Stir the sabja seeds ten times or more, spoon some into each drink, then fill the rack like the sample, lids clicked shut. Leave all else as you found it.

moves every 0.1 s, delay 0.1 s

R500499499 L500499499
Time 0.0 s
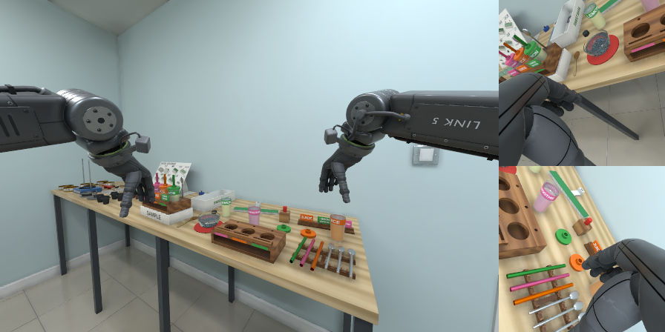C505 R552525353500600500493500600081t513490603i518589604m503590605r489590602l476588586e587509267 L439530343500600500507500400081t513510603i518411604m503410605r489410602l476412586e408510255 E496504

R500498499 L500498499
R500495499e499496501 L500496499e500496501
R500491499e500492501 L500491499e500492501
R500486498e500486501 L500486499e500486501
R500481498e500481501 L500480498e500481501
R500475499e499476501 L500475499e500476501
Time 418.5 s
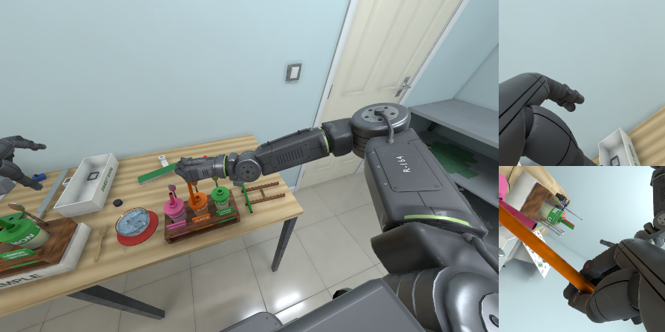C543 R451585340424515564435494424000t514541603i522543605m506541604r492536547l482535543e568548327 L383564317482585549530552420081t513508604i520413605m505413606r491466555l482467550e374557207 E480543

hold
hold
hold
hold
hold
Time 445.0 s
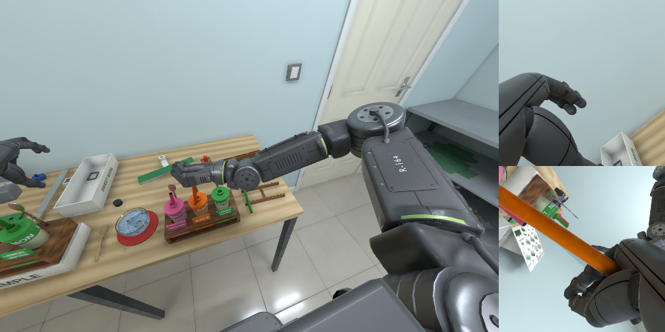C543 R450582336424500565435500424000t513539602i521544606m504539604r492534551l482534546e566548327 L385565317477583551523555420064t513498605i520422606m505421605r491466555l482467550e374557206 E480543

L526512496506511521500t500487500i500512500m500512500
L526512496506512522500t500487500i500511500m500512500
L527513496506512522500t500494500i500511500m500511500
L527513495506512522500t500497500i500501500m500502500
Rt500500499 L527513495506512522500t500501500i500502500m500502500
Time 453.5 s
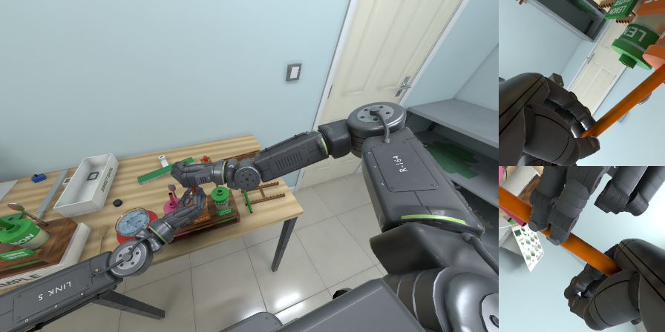C543 R450582336424500565435500424000t514538601i521544606m505539604r492534551l482534546e566548327 L459598327494483598402482491005t513470604i520452605m505452605r492466553l482467548e382584237 E480543

Rt500500501 Lr500500498l500500498
hold
Lr500500498l500499498
hold
hold
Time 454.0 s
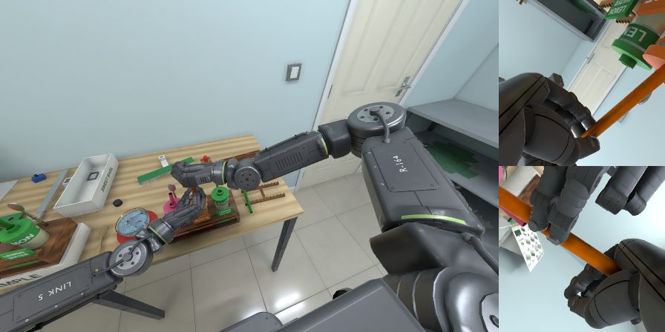C543 R450582336424500565435500424000t514538602i521544606m505539604r492534551l482534546e566548327 L459598327494483598402482491005t513470604i520452605m505452605r492466550l482466545e382584237 E480543

Lr500499498l500499498
hold
hold
hold
Lr500499499
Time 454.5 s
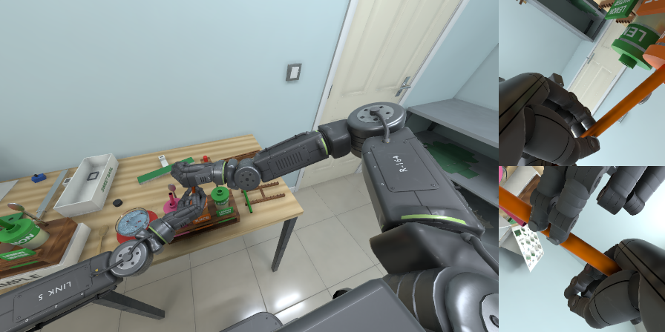C543 R450582336424500565435500424000t514538602i521544606m505539604r492534551l482534546e566548327 L459598327494483598402482491005t513470604i520452605m505452605r492465548l482465543e382584237 E480543

hold
hold
hold
hold
hold
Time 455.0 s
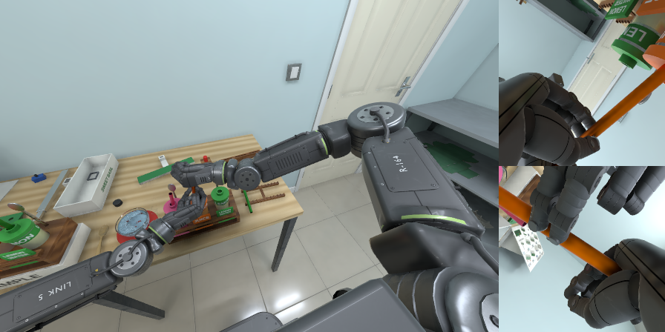C543 R450582336424500565435500424000t514538602i521544606m505539604r492534551l482534546e566548327 L459598327494483598402482491005t513470604i520452605m505452605r492465547l482465543e382584237 E480543

hold
hold
hold
hold
hold
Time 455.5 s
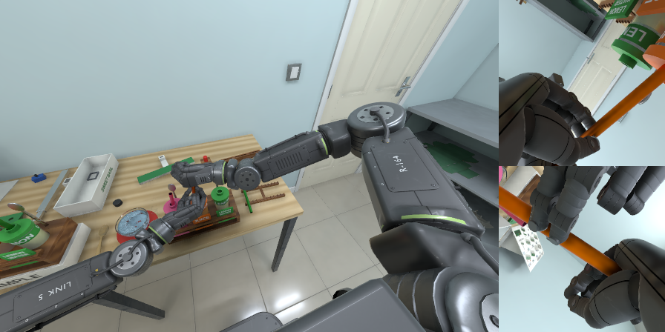C543 R450582336424500565435500424000t514538602i521544606m505539604r492534551l482534546e566548327 L459598327494483598402482491005t513470604i520452605m505452605r492465547l482465543e382584237 E480543

hold
hold
hold
hold
hold
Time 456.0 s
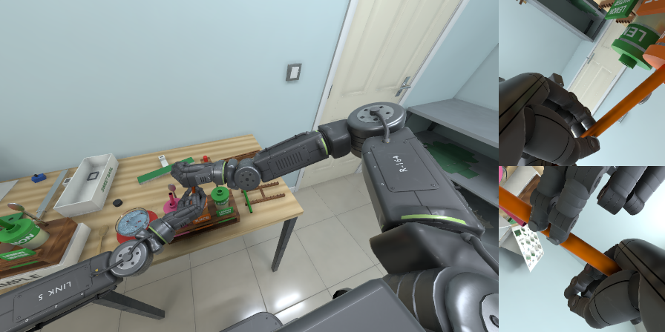C543 R450582336424500565435500424000t514538602i521544606m505539604r492534551l482534546e566548327 L459598327494483598402482491005t513470604i520452605m505452605r492465547l482465543e382584237 E480543

hold
Ri499498500
hold
Rt499500499
hold
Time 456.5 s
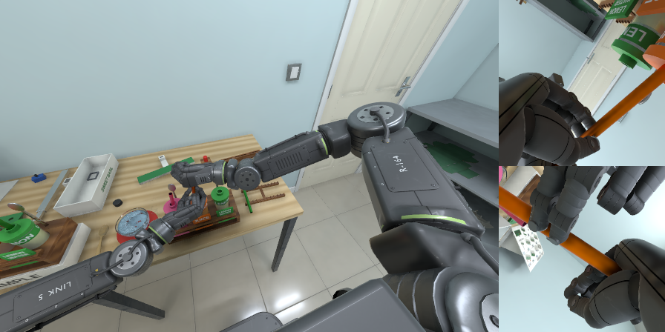C543 R450582336424500565435500424000t514538602i521545606m505539604r492534551l482534546e566548327 L459598327494483598402482491005t513470604i520452605m505452605r492465547l482465543e382584237 E480543

hold
hold
hold
hold
hold
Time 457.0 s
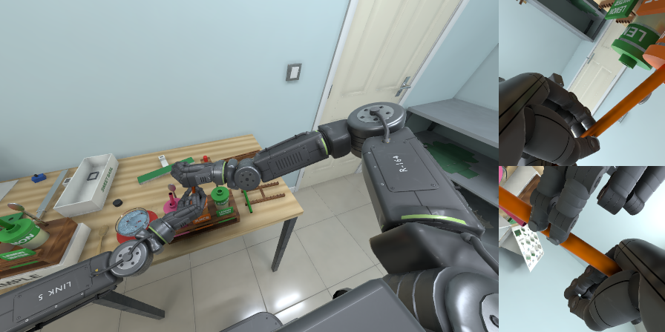C543 R450582336424500565435500424000t514538601i521544606m505539604r492534551l482534546e566548327 L459598327494483598402482491005t513470604i520452605m505452605r492465547l482465543e382584237 E480543

hold
hold
hold
hold
hold
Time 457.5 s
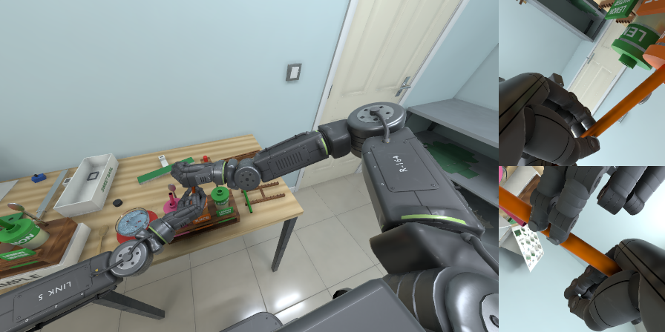C543 R450582336424500565435500424000t514538601i521544606m505539604r492534551l482534546e566548327 L459598327494483598402482491005t513470604i520452605m505452605r492465547l482465543e382584237 E480543

Lt503479491m499511495r500499500
Ri499497499
hold
hold
hold
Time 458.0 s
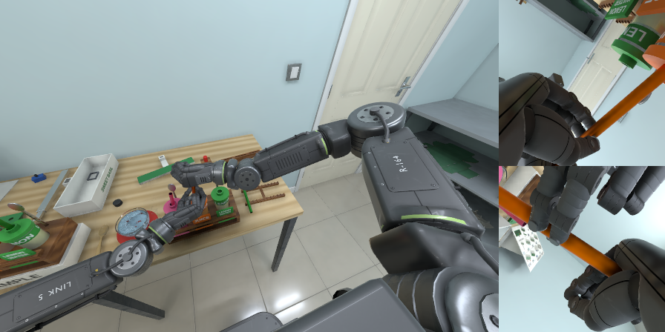C543 R450582336424500565435500424000t514538601i520543606m505539604r492534551l482534546e566548327 L459598327494483598402482491005t513470604i520452605m505452605r492464547l482465543e382584237 E480543

hold
hold
hold
Lt503483494i498509497m500509496
Lt501493498i499503499m500504499
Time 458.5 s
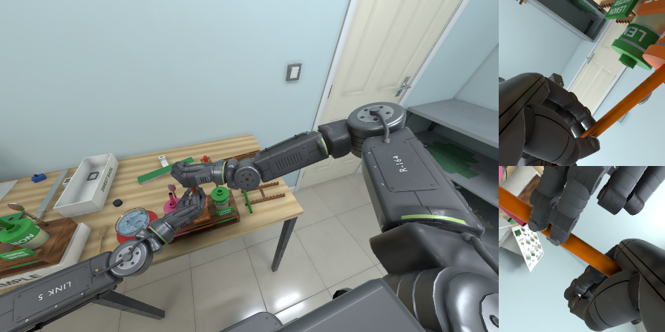C543 R450582336424500565435500424000t514538601i520543606m505539604r492534551l482534546e566548327 L459598327494483598402482491005t513470604i520452605m505452605r492464547l482465543e382584237 E480543

Lt500501500i500499500m499500500
Lt500501500m499499500
Lt500501500i500498500m500498500
Lt500501500i500498500m500497500
Lt500503500i500496500m500496500
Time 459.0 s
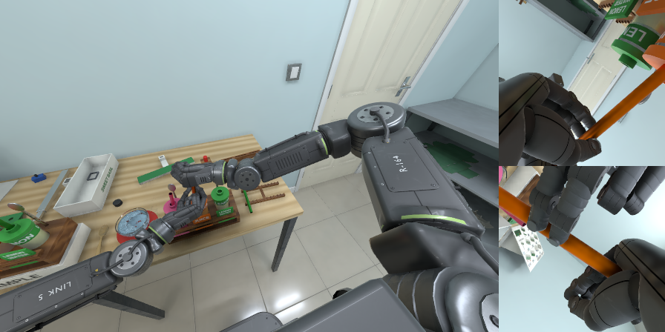C543 R450582336424500565435500424000t514538601i520543606m505539604r492534551l482534546e566548327 L459598327494483598402482491011t513472605i520449605m505449606r492464547l482465543e382584237 E480543

Lr500500501l500500501
Lr500501504l500501503
Lr500501503l501502503
Lr500502505l500501503
Lr499500503
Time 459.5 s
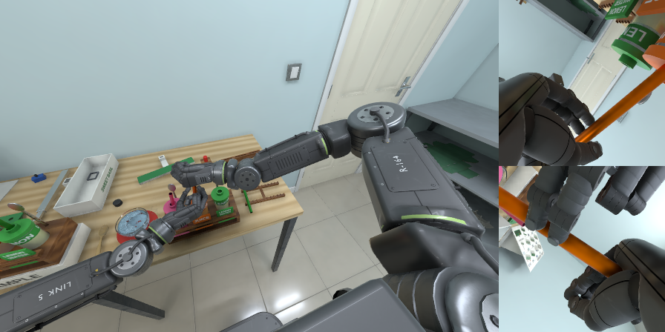C543 R450582336424500565435500424000t514538601i520543606m505539604r492534551l482534546e566548327 L459598327494483598402482491016t513475605i520446605m505446606r492465550l482467545e382584237 E480543

Lm500500499r499500503l500500501
Lr500500502l500500501
L500499500l500500501
Lr500500501l500500501
Lt500497500i500503500m500502500r500501501l501501503
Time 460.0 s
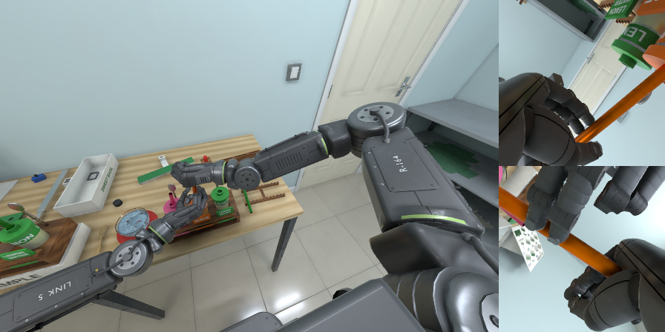C543 R450582336424500565435500424000t514538601i520543606m505539604r492534551l482534546e566548327 L459598327494483598402482491016t513475605i520446605m505446605r492466554l481467548e382584237 E480543

Lt500494500i500506500m500504500
Lm500504500
Lt500494500i500506500m500504500
Lt500500499i500501499m500505500
Ri500498499 Lt500494498i499504498m500501499
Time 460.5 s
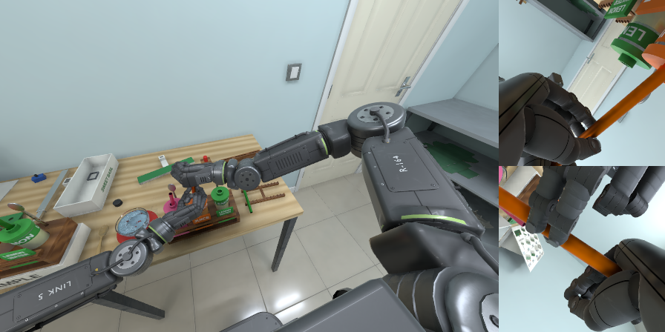C543 R450582336424500565435500424000t514538601i520543606m505539604r492534551l482534546e566548327 L459598327494483598402482491008t513471605i520451606m505450606r492466555l482468550e382584237 E480543

Lt501485494i499507497m500504497r500499498l500499498
Rt499500500 Lt502477491i498510497m500507496r500500497l501500498
Lt503477490i498511496m500509495l501500498
Li497512495m499510495r500500498l501500498
Lt503479491r500500498l500500498
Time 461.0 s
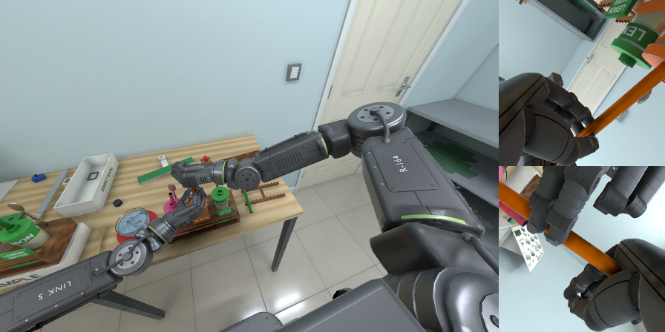C543 R450582336424500565435500424000t514538601i521543606m505539604r492534551l482534546e566548327 L459598327494483598402482491005t513468604i520452605m505451605r492466552l483467548e382584237 E480543

Ri499498499 Lr500500498l500500498
Lr500500498l500500498
hold
Lr500500498l500499498
hold
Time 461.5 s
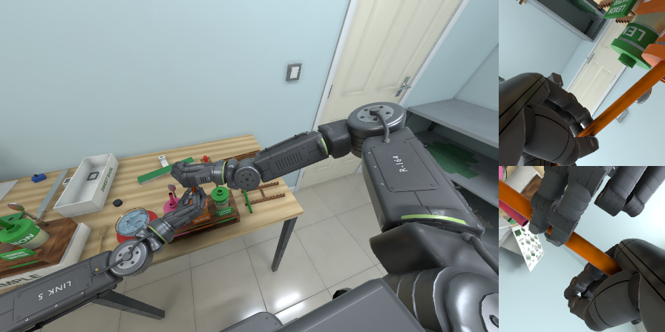C543 R450582336424500565435500424000t514538601i521543605m505539604r492534551l482534546e566548327 L459598327494483598402482491005t513469604i519452605m504451604r492466550l482467545e382584237 E480543

hold
Lt503479491r500499499l500499499
hold
hold
hold
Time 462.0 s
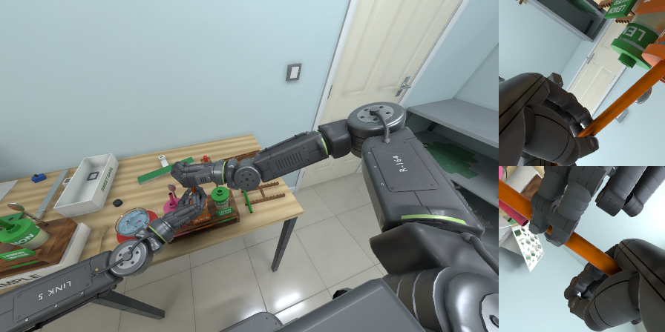C543 R450582336424500565435500424000t514538601i521543605m505539604r492534551l482534546e566548327 L459598327494483598402482491005t512469604i519452605m504451604r492466548l482466543e382584237 E480543

Lr500499499
hold
hold
hold
hold
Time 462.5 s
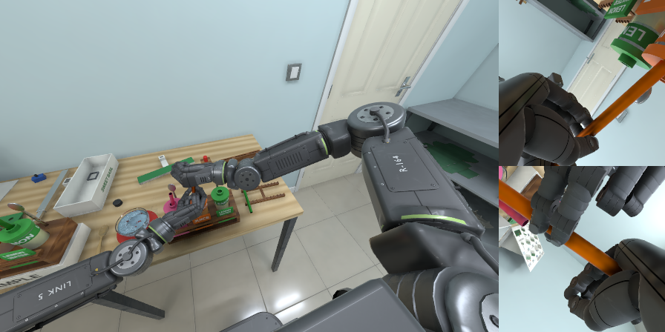C543 R450582336424500565435500424000t514538601i521543605m505539604r492534551l482534546e566548327 L459598327494483598402482491005t512469604i519452605m504451604r492465547l482465543e382584237 E480543

Lt501487496i499507498m500506498
Lt500498500i500501500m500501500
Lt500501500i500499500m500499500
Lt500501499i500499499m500499499
Lt500501499i500498499m500498499
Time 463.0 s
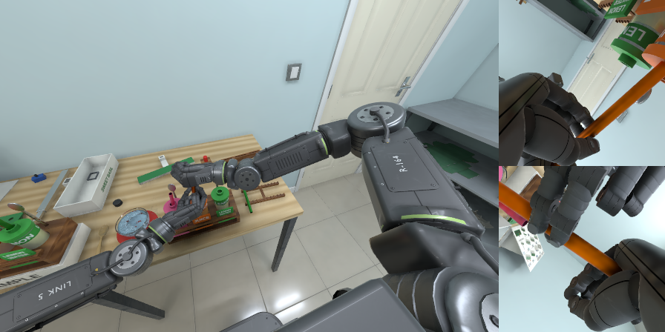C543 R450582336424500565435500424000t514538601i521543605m505539604r492534551l482534546e566548327 L459598327494483598402482491008t512471605i519450606m504450605r492465547l482465543e382584237 E480543

Ri499497499 Lt500502500i500498500m500497500
Lt500503500i500497500m500497500
Lt500503500i500497500m500499500r500500501l500500501
Lm501500500r500501503l500501503
Lt500502500l500501502
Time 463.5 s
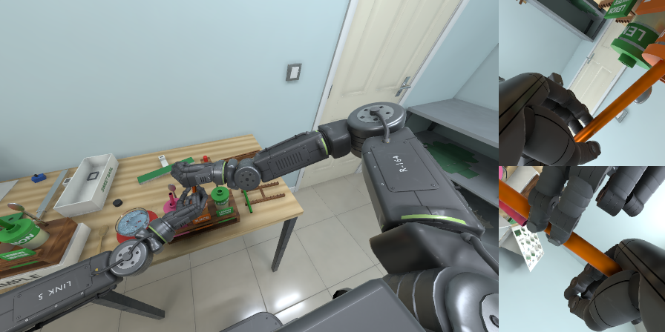C543 R450582336424500565435500424000t514538601i521543605m505539604r492534551l482534546e566548327 L459598327494483598402482491015t512474604i519446605m504447604r492465548l482466544e382584237 E480543

Lm501499501r500501506l500501504
L501500497
L501500496i501500500l501501503
Lr500500502l501500502
hold
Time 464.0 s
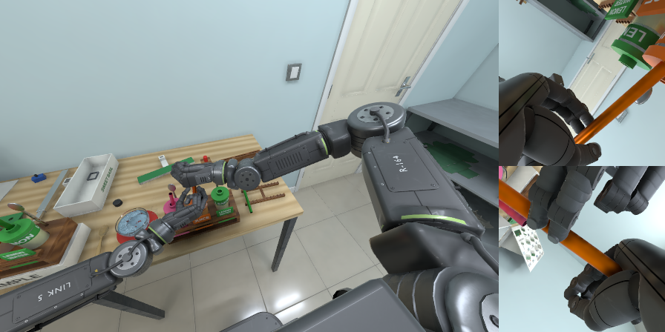C543 R450582336424500565435500424000t514538601i521543605m505539604r492534551l482534546e566548327 L459598327494483598402482491017t512475604i520446605m505446605r492466555l482467549e382585236 E480543

Ll500500501
hold
hold
hold
hold
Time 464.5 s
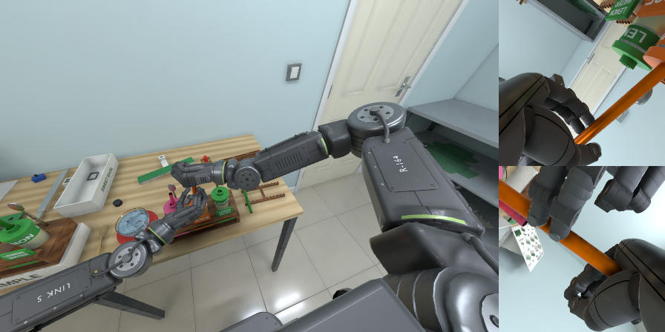C543 R450582336424500565435500424000t514538601i521543605m505539604r492534551l482534546e566548327 L459598326494483598402482491017t512475604i520446605m505446605r492466555l482467550e382585236 E480543

hold
hold
hold
Lt501497500i500504500m500505500
Lt501496500
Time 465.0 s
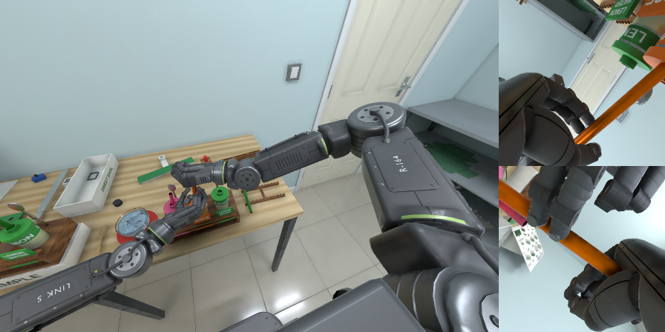C543 R450582336424500565435500424000t514538601i521543605m505539604r492534551l482534546e566548327 L459598326494483598402482491016t512475604i520446605m505446605r492466555l482467550e382585236 E480543

Li500504500m500505499
Lt500497500i500504500m500506499
Lt500502500i500504500m500501500
Li500505500
Lt501493498i499502499m499503499
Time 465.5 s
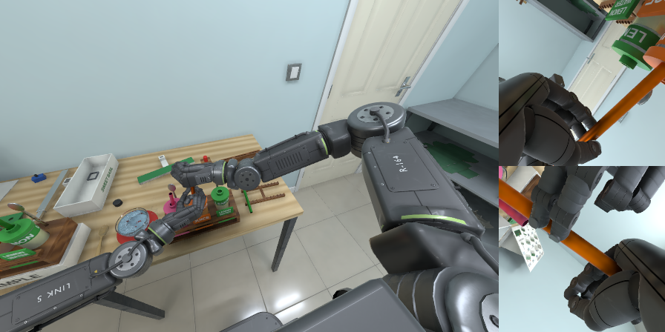C543 R450582336424500565435500424000t514538601i521543605m505539604r492534551l482534546e566548327 L459598326494483598402482491010t513474604i520452606m506451605r492466555l482467550e382585236 E480543

Lt502483495i498504498m499507497r500500498l500500498
Lt503476491i498507496m499510495
Lt502479492i498510496m500510495r500500497l501500498
Lm500511495l501499498
Lr500500498
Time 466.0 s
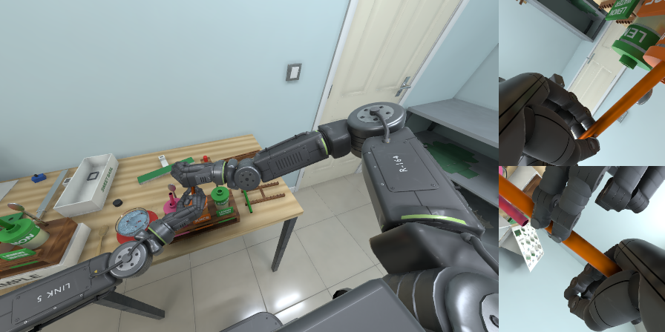C543 R450582336424500565435500424000t514538601i521543605m505539604r492534551l482534546e566548327 L459598326494483598402482491006t513471604i520452605m506452605r492466553l483467548e382585236 E480543

Lr499500498l500500498
Lm498511494r499500498l500500498
hold
Lr500499498l500500498
hold
